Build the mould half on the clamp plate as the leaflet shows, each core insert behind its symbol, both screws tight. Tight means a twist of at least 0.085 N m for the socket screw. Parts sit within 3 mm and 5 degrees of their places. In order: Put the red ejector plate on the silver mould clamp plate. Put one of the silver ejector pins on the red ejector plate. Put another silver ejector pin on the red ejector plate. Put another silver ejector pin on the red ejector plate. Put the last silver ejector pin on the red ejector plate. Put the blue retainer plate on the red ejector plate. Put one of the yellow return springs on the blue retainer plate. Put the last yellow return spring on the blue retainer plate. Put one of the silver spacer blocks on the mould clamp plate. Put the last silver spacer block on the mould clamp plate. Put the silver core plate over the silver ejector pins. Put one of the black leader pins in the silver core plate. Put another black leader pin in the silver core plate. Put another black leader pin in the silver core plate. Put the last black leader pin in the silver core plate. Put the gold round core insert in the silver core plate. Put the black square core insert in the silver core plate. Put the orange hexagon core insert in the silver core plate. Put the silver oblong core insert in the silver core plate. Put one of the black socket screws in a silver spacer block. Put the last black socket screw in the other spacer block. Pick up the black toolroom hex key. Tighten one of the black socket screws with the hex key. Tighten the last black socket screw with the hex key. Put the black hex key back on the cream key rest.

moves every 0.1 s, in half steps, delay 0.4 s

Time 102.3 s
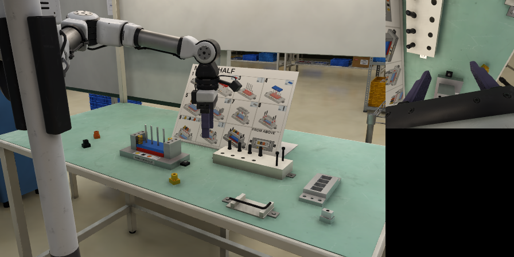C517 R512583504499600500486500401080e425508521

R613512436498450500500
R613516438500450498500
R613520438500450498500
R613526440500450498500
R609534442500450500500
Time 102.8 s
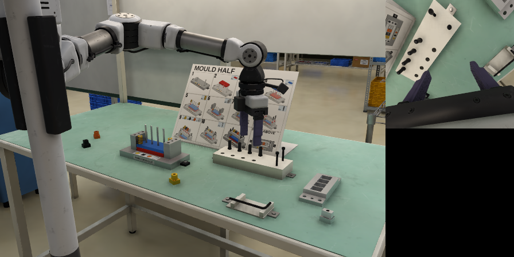C517 R543585487499600500533500406080e461511511

R597542447500456500500
R580546456500462498500
R553544473502474498500
R529536486502484498500
R512522497
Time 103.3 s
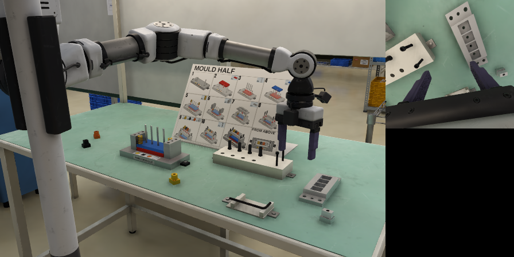C517 R571591472499600500570501428080e487519491

hold
R500502502500500500500
hold
hold
R502518506
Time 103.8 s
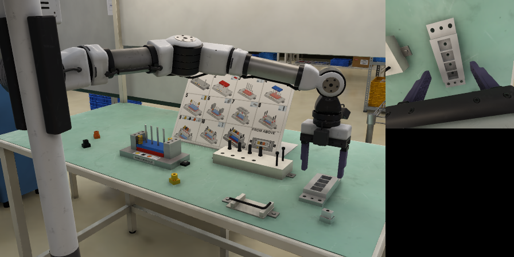C517 R581600466499600500581501441080e494524483

R504534508502498500500
R504546506
R502542500
R500536500
R500530500
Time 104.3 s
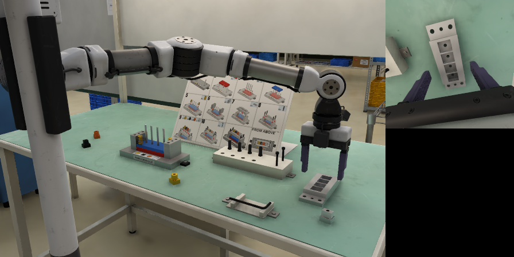C517 R581603467499600500581501441080e494526482

R500520500
hold
hold
R500498502500500500466
hold
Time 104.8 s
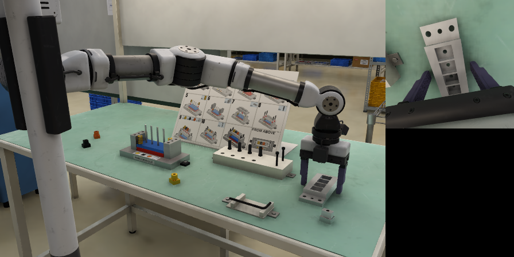C517 R581611467499600501581501442080e495530481

R500500500
hold
hold
hold
hold
hold
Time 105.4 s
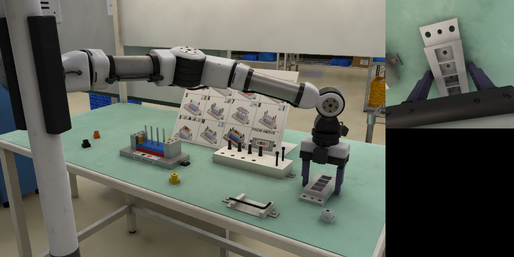C517 R581611467499600501581501442058e495531481

R498482500500502500500
R496462502500506500500
R485432511500512498500
R469414520500520498500
R444410537500528500500
R422416548500536500500
R405430559500540500500
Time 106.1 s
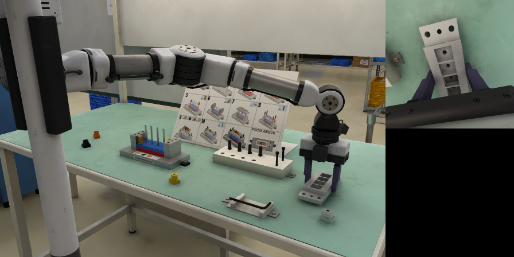C517 R581607468499600501580501440058e494527484

R397440563500542500500
R391454566500542502500
R389460568500542502500
R387468568500544502500
R388474570500544500500
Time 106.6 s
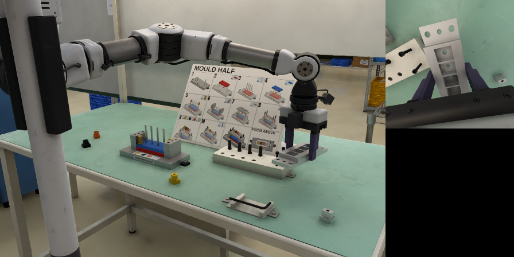C517 R566589477501600501563500422058e480515499

R388480570500544500500
R388482570500544502500
R388486570500544502500
R386488570500544500500
R386492572500544500500
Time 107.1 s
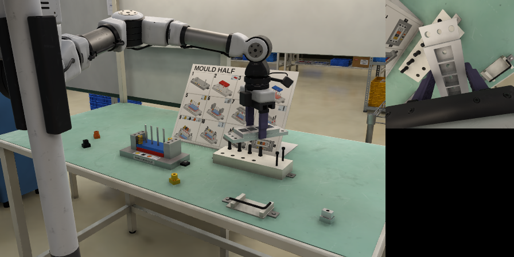C517 R539581493500600501531501405058e452507514

R386494572500544502500
R386498570500542502500
R386502570500542502500
R388506570500542500500
R391508568500542500500
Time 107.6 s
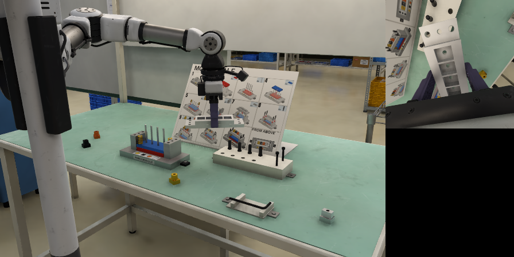C517 R508578513501600501489501401058e416506520

R403510557500538500500
R418512548502532502500
R444514535502522502500
R465516522500514502500
R484510509
